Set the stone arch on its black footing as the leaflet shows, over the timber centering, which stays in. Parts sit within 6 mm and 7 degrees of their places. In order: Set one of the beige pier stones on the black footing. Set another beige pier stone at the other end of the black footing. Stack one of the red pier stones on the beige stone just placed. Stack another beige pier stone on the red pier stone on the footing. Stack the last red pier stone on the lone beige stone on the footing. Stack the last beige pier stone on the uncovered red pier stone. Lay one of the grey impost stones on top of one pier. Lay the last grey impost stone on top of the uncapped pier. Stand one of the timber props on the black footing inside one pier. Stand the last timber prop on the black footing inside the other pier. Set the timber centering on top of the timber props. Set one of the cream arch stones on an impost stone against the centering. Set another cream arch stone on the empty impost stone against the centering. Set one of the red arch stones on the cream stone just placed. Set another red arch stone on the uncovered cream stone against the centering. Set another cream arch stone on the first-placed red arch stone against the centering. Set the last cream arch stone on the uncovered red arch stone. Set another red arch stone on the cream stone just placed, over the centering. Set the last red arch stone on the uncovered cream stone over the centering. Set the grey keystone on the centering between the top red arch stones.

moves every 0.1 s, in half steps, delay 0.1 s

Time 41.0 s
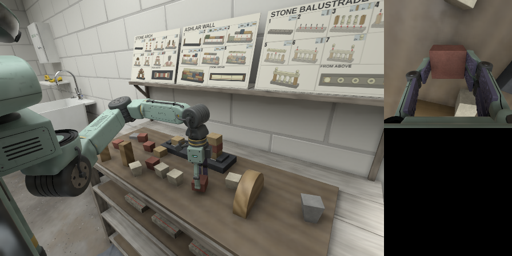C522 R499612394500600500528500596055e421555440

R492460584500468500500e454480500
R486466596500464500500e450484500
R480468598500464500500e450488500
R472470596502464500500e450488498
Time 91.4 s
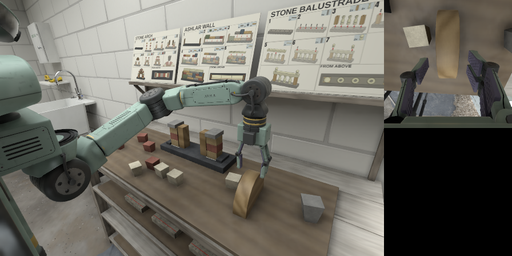C522 R541592378500600500582500442067e462546419

hold
R500508500
R500520500
R500534500
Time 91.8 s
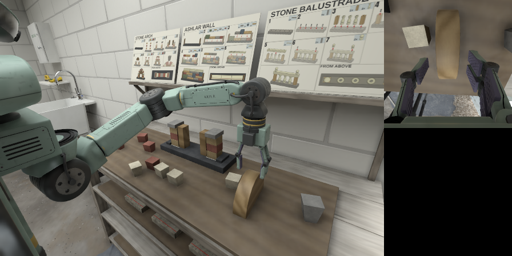C522 R541594378500600500582500442067e461546419

R498542500500500502492
R498542500
R500534500500500500487e498508504
R500522500e498502502
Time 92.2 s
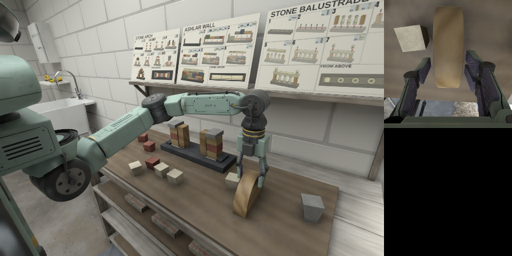C522 R540602378499600500582501442056e462551420

R498512500
R500506500
hold
hold
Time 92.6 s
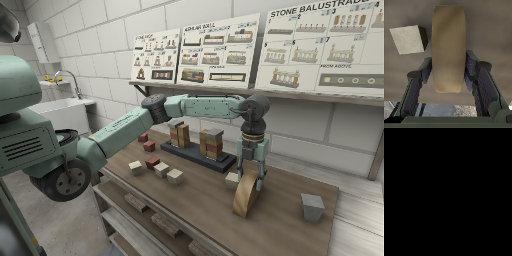C522 R540605378500600500582500443052e461552421

R500500500500500500484
hold
hold
hold
hold
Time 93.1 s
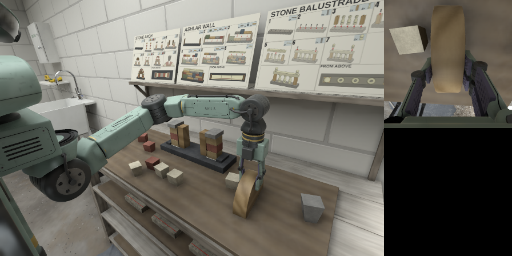C522 R540605378500600500582500443044e461552421

hold
R500498500
R500490500
R500476500500498500500
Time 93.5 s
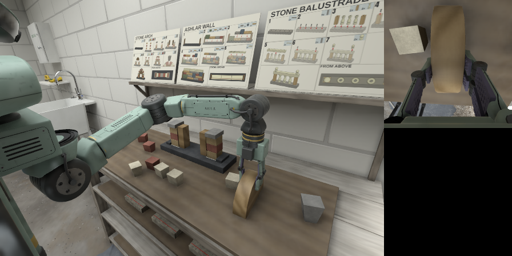C522 R540605378500600500582500443044e461552421

R498452498500492500504
R496432500502486500500
R488414502502476500500e488452490
R476404506500468500500e476444494
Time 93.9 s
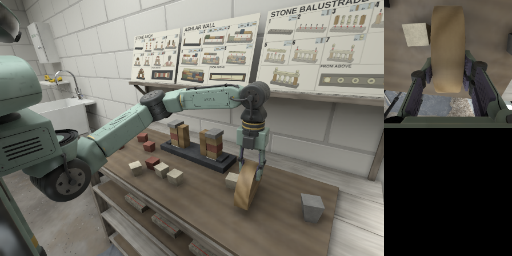C522 R540593378500600500586501449044e461548420

R460406516500464500500e462446502
R448416524500462500500e450452510
R436424534500462500500e438456516
R430438544500464502500e430464520
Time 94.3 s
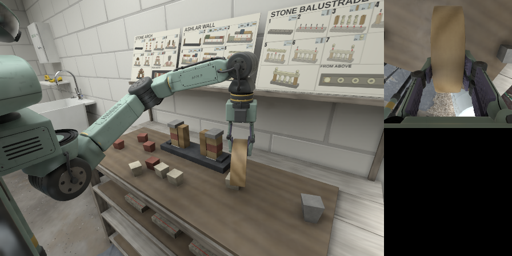C522 R530574382500600500597500475044e453536420

R428450556500462502500e422472524
R430462566500462500500e418478524
R432470576500462502500e418486522
R436478580500464502500e424490518
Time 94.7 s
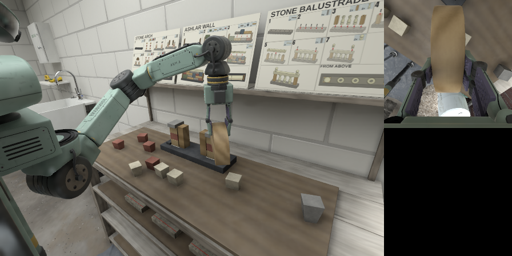C522 R515564395501600500600499504044e436529425

R442484588500462502500e426494516
R450490590500464500500e436498512
R456492596500462500500e442500510
R460494596500462500500e454502508
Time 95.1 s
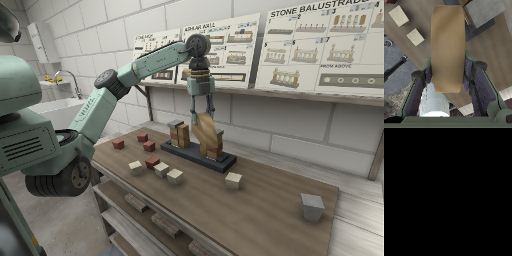C522 R503561415500600500595500532044e420528429

R466496600500462502500e462502504
R472498602500464502500e474502502
R478498602502462500500e484504502
R482500600502464500500e494504502
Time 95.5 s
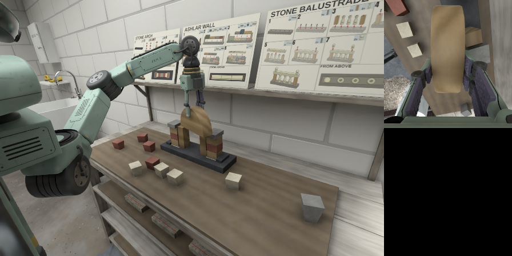C522 R496560437499600499582501558044e412529431

R488500592502468500500e504504502
R494500578502472500500e512504502
R498500552502480500500e512502500
R500500532502488500500e508500500
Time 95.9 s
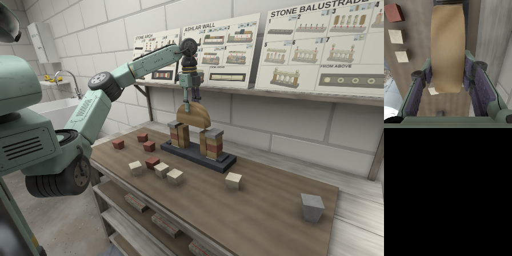C522 R494561456500600499566501575044e412530431

R502498514
hold
hold
R500498500
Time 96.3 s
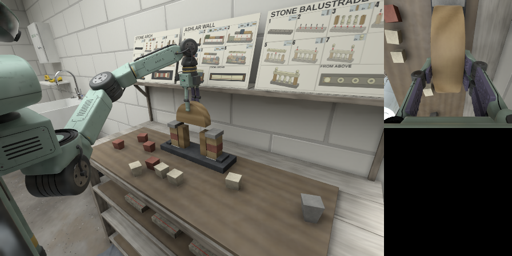C522 R494561459499600500563500577044e413530431

hold
R500504500
R502512498
R502518498
R500520498
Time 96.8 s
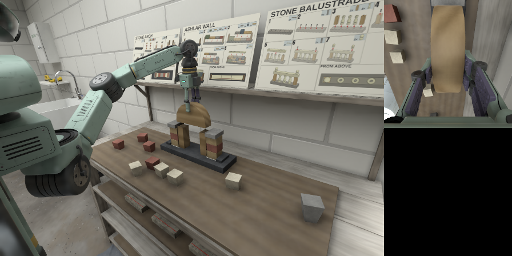C522 R494562459500600500563500577044e413531432

R500518500
R500514500
R500512500
R498508500
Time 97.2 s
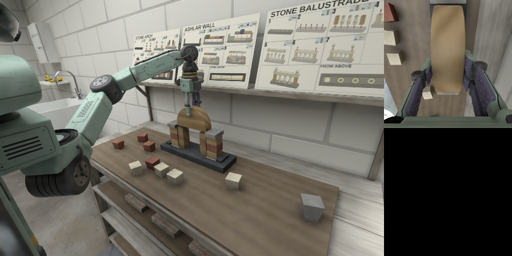C522 R494567458500600500563500577044e412533433

R498504500
R500504500500500500513
hold
hold
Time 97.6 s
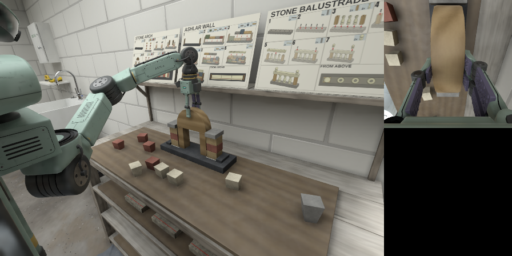C522 R494568459500600500563500577044e412534434

hold
R500498500
R500490500
R500476500500500500506e504484490
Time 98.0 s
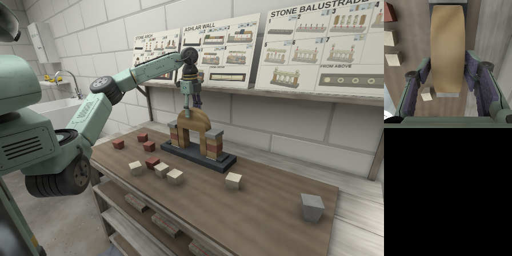C522 R494568459500600500563500577057e412534434

R500454500e512474486
R498436498500496500500e516470482
R488434484500484504500
R474448470500470508500
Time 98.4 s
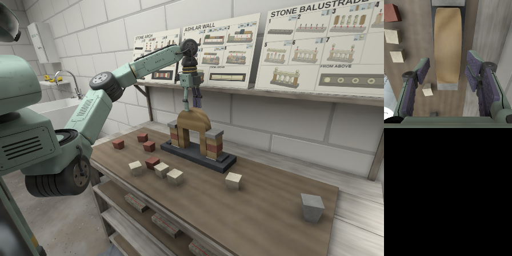C522 R494561459500600500563500578063e414529431

R462474456500464510500
R454496446498462510500e458478488
R454512444498464510500
R454522444498462510500
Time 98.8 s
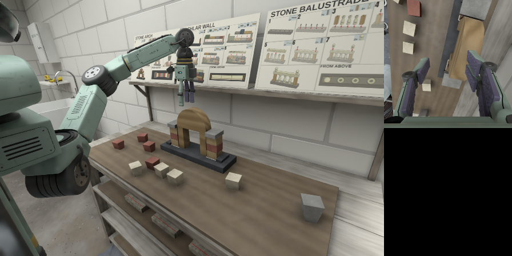C522 R486552449493600499541504591063e409523427

R456532448498462510500e460516508
R456538450498462510500e462524514
R460544454498464510500e464522510
R462550454496462510500e468528514
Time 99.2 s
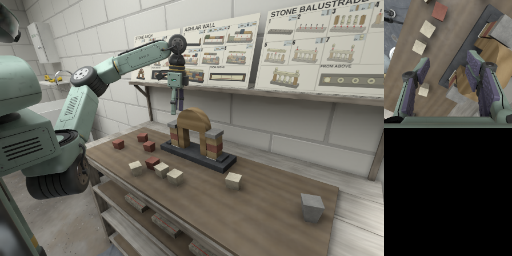C522 R476559438487599496513505599063e399525428

R466554458496462510500e470524510
R468558464498464510500
R472564468498464510500e474518504
R478566476498464510500e482536516
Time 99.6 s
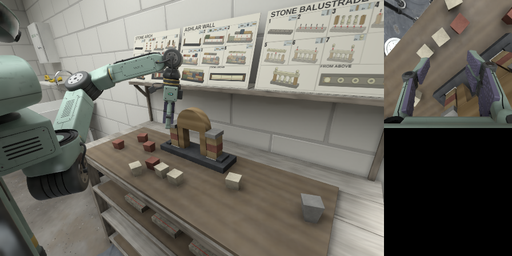C522 R468570428481598491484506598063e391529429

R482568482498462510500e486538518
R486570486498462510500e488524510
R492572492498464510500e492516506
R496574498498464508500e498516506
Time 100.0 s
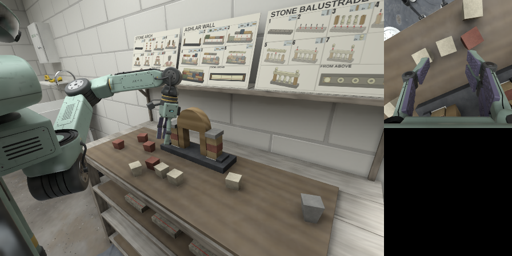C522 R464586424477596484456504590063e388535432

R498568500500466508500
R498560500500470508500
R498544498500478506500
R498530498500486502500
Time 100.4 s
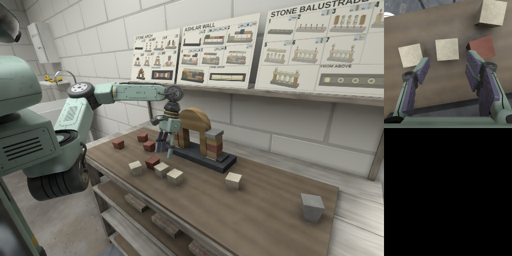C522 R463601424476594477434501575063e388539434

R498512498500494500500
hold
hold
R498514498
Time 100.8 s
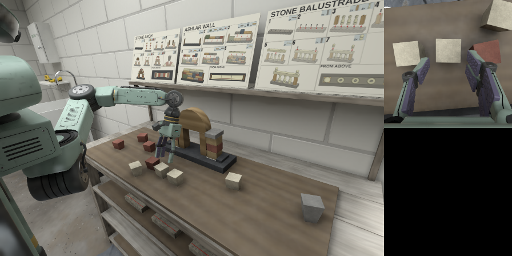C522 R463605423476594476429500571063e388540434

R494532494e496506502
R490544490
R488546490500500500495
R490538492
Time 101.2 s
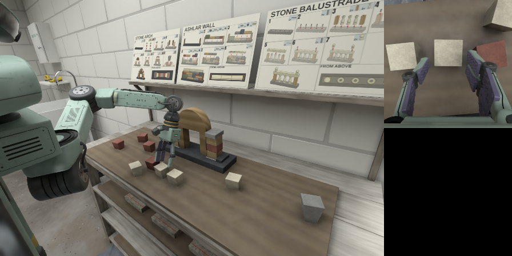C522 R462611422476594476429500571063e387542435

R494522496
R498508498
hold
hold
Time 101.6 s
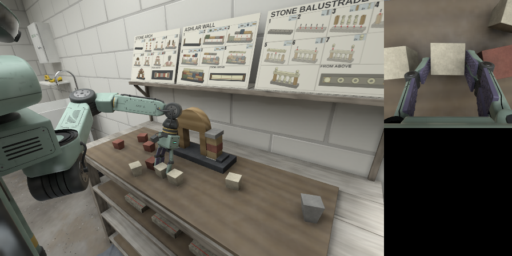C522 R460616421476594476429500571058e386545435

R500500500500500500485
hold
hold
hold
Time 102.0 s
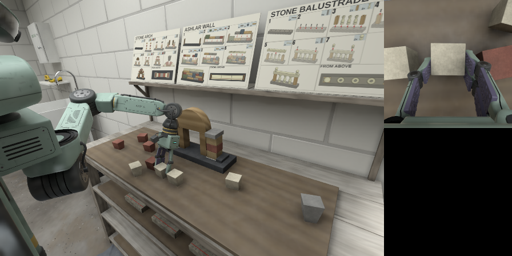C522 R460616421476594476429500571050e386545435

hold
hold
R500498500
R500490500500500500504
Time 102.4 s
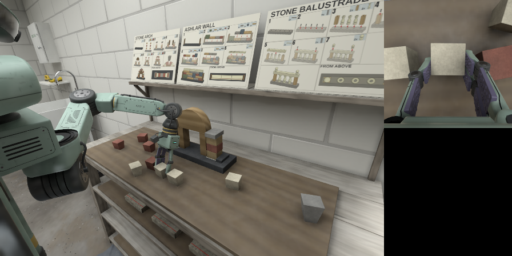C522 R460616421476594476429500571050e386545435

R500478500
R500464502502504496500
R498452506502510488500e478482486
R496448512500516480500e460490484
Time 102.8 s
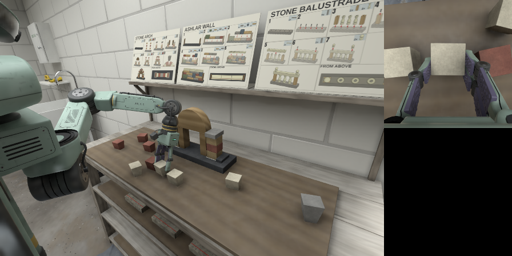C522 R460612421477595477430501572050e385543435

R494446518500520474500e450504484
R494448524500522472500e448512484
R492448526502524472500e450516484
R492448528502524472500e452522486
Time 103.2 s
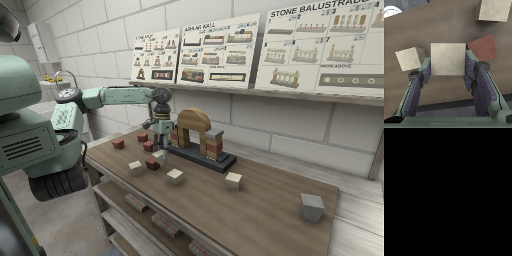C522 R459600425492598480442512581050e374543431

R492450530502524472500e456526488
R492452532500524472500e460530490
R490454532500522472500
R490454536502522470500
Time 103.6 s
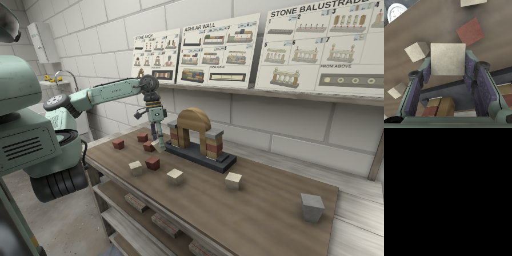C522 R457589431510598481462522590050e364549428

R492456536502522472500
R492458540502524472500
R492462540502524472500e488534500
R494464544502522470500e492536502
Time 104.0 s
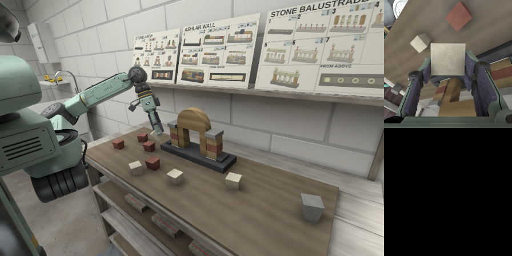C522 R455579440528594478484527595050e359557428

R494464548502522470500e500534506
R496470550502524472500
R498476550502524472500
R502480554502522470500
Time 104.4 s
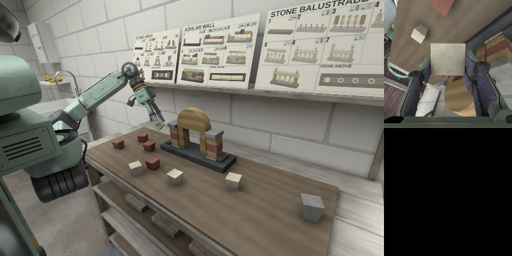C522 R454572450543586473508527596050e359565429

R506486556502522470500
R512494556502524470500
R516500554502522472500e536526520
R522504552502522470500e540522520
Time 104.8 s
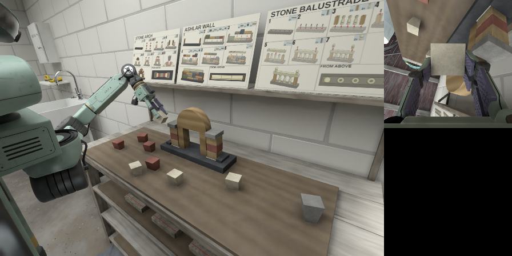C522 R455569462556575464530522593050e366573433

R526508548502522470500e544520520
R530512546502522472500e550522518
R534514544504522472500
R534512536504520474500
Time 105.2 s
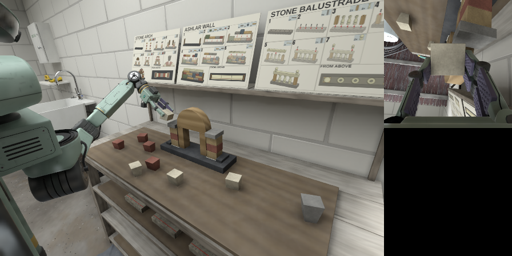C522 R460570472564563455548513587050e376578438

R530510528502516478500
R522506518502512486500
R514504510500506492500
R506500504500502496500
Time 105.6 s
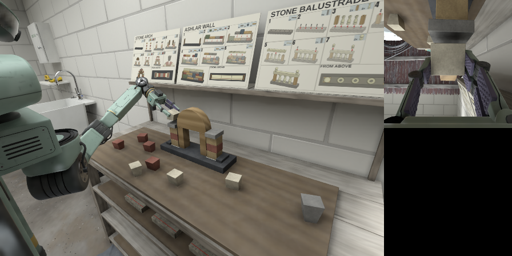C522 R467573480567551446562501578050e387580441

hold
hold
R504504496
R506510492
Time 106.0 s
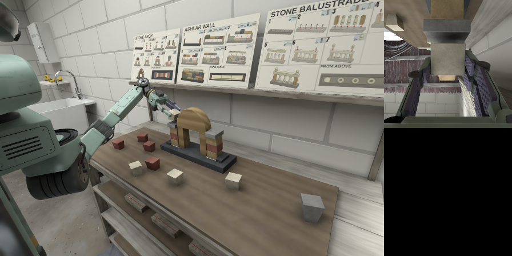C522 R468574480567550445563500577050e389580441

R506512492
R506512492502500500500
R506512494
R506508496
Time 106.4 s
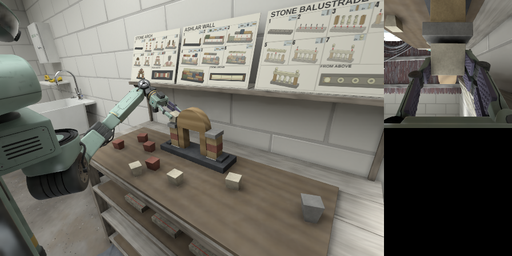C522 R470576479567550445563500578050e388583441

R504504498
R502502498500500500513
R500502498
hold
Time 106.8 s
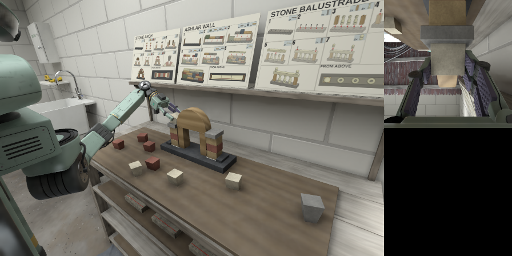C522 R471578478567550446563500578050e388584440

hold
hold
hold
R498498500
R494494504
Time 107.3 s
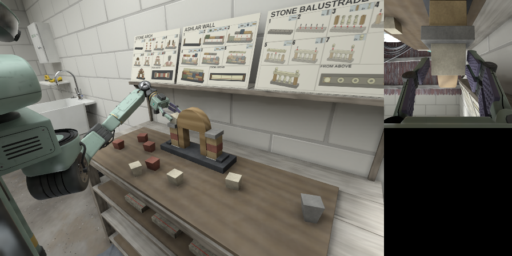C522 R470578478567550446563500578063e388585440

R490492510
R492494508
Re512510502
R500500500500502500509e520518502
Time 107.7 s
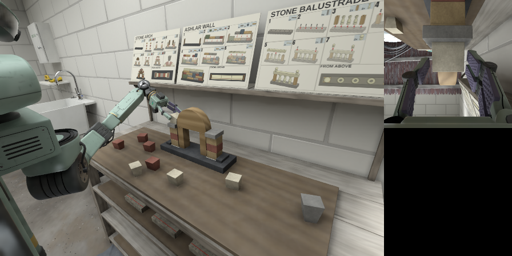C522 R469577479567550446563500578063e388583441

R488492510500500500500e514504502
R468478524e504478502
R450480514500488502500
R440494490500476504500
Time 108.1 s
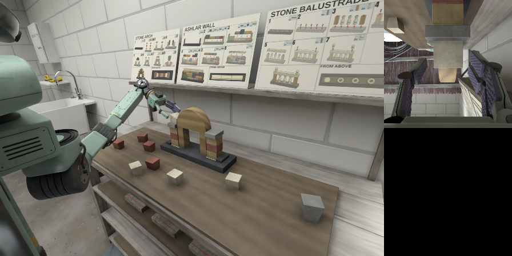C522 R465574482567550446563500578072e391583441

R434508470500466504500
R434514460500464504500e398564450
R438516456500466506500e406558442
R440518452498466506500e416556438
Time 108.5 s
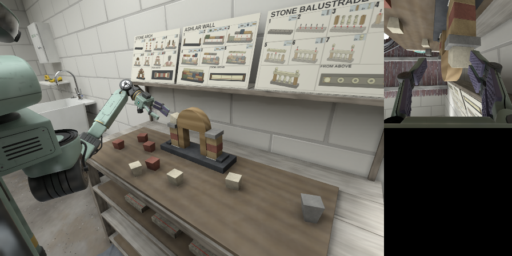C522 R452575477576553463544501590072e371594434

R442520450498466504500e426556434
R442520452500466504500e432550430
R440522452500466506500
R440522450498466506500
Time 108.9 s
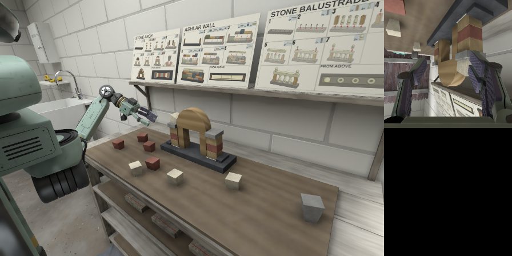C522 R439579467581556484518502598072e354606419

R442522450498464506500
R442522450500464506500e456540420
R444522452500468506500e464534424
R442524450500466506500e470536420
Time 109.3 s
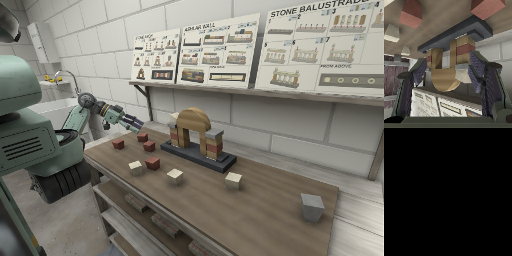C522 R426584456580559507490502599072e343616402

R444522450498466506500e476534420
R442522450498466506500e482534420
R446520454500470506500e488530426
R450520456500472504500e494528430
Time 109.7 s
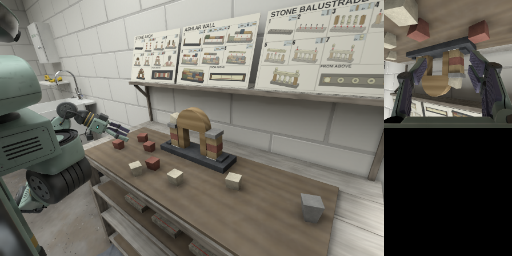C522 R413589445573562528463501593072e338624384

R462516468498478504500
R476510480498486504500
R488504490500494502500
hold
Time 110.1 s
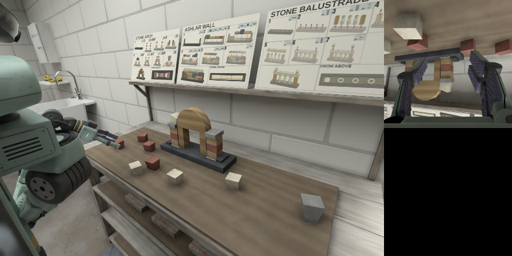C522 R404592438565564541447500585072e337629372

hold
hold
Re506504508
Re516512518
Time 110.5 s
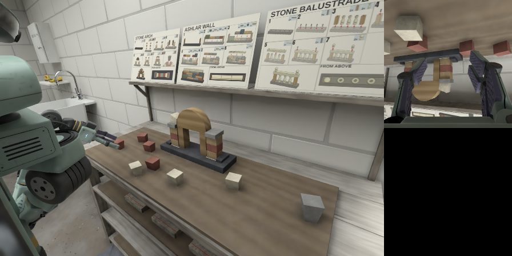C522 R404592437565564541447499585072e337629372

hold
hold
hold
hold
B497495500
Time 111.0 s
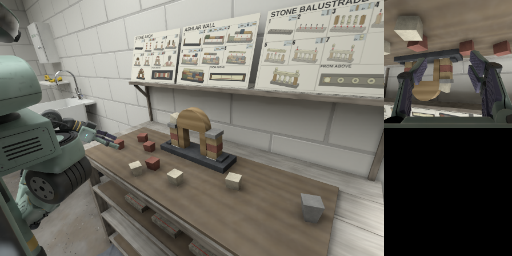C522 R404592437565564541447499585072e339631374

B491486499
B486476499
B483470499
B482468498
